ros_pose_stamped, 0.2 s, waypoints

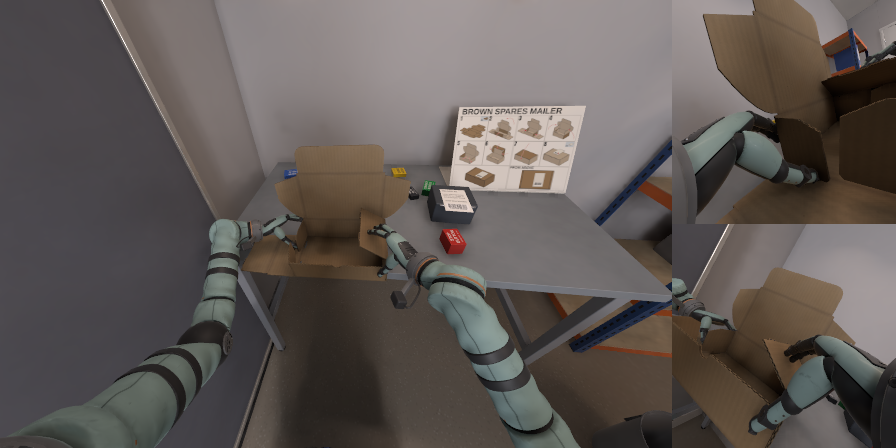R 540 31 92, 35 54 -77, 76 32 57, 81, tips 13 -12 103, 18 89 104, 3 90 105. L 620 259 26, 9 -76 -64, -79 34 -51, 63, tips 23 -6 106, 16 -83 105, 4 -80 105. Base. Head 14 31. Camera 179 22 497, 72 21 -66, 24 -97 -5
right_pose: {position: {x: 0.5398, y: 0.0308, z: 0.0917}, orientation: {x: 0.475, y: 0.811, z: 0.342, w: 0.014}}
right_gripper: {position: 0.0806}
right_thumb: {thumb_x: 0.0126, thumb_y: -0.0117, thumb_z: 0.1027}
right_index: {index_x: 0.0182, index_y: 0.0889, index_z: 0.1038}
right_middle: {middle_x: 0.0033, middle_y: 0.0900, middle_z: 0.1051}
left_pose: {position: {x: 0.6200, y: 0.2591, z: 0.0263}, orientation: {x: 0.419, y: -0.804, z: 0.395, w: 0.147}}
left_gripper: {position: 0.0633}
left_thumb: {thumb_x: 0.0235, thumb_y: -0.0058, thumb_z: 0.1059}
left_index: {index_x: 0.0162, index_y: -0.0833, index_z: 0.1054}
left_middle: {middle_x: 0.0036, middle_y: -0.0800, middle_z: 0.1053}
base: {forward: 0.0000, left: 0.0000, turn_left: 0.000}
head: {pan: 0.243, tilt: 0.539}

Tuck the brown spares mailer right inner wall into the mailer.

right_pose: {position: {x: 0.5501, y: 0.0377, z: 0.0858}, orientation: {x: 0.484, y: 0.833, z: 0.269, w: -0.006}}
right_thumb: {thumb_x: 0.0131, thumb_y: -0.0104, thumb_z: 0.1032}
right_index: {index_x: 0.0184, index_y: 0.0886, index_z: 0.1040}
left_pose: {position: {x: 0.6202, y: 0.2561, z: 0.0195}, orientation: {x: 0.417, y: -0.805, z: 0.399, w: 0.141}}
left_gripper: {position: 0.0707}
left_thumb: {thumb_x: 0.0127, thumb_y: 0.0018, thumb_z: 0.1052}
left_index: {index_x: 0.0174, index_y: -0.0820, index_z: 0.1059}
left_middle: {middle_x: 0.0036, middle_y: -0.0803, middle_z: 0.1053}
base: {forward: -0.0001, left: 0.0000, turn_left: 0.000}
